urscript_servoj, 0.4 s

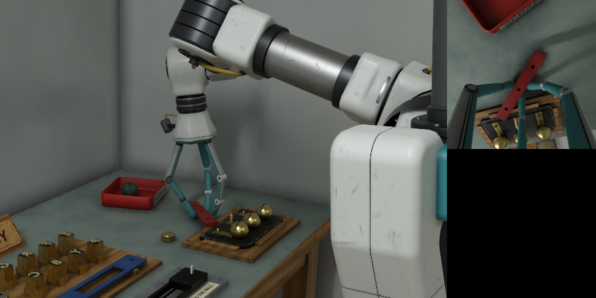R joints 112 -11 116 81 60 74 -112, 620 -422 18, -14 -3 -99, -60 -79 11, 27, tips 0 -22 199, 15 11 199, -16 11 198. Torso joints 291. Base. Camera -209 690 534, 56 -79 -27, -81 -58 3
servoj([1.9630, -0.1889, 2.0331, 1.4063, 1.0425, 1.2879, -1.9567])
rq_move(216)
set_thumb([0.000, -0.022, 0.199])
set_index([0.015, 0.011, 0.199])
set_middle([-0.016, 0.011, 0.198])
set_torso([0.291])
set_base([0.000, 0.000, 0.0000])

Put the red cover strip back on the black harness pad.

servoj([1.9959, -0.2022, 2.0182, 1.4371, 1.0369, 1.3097, -1.9331])
rq_move(237)
set_thumb([0.000, -0.015, 0.197])
set_index([0.012, 0.004, 0.197])
set_middle([-0.014, 0.006, 0.197])
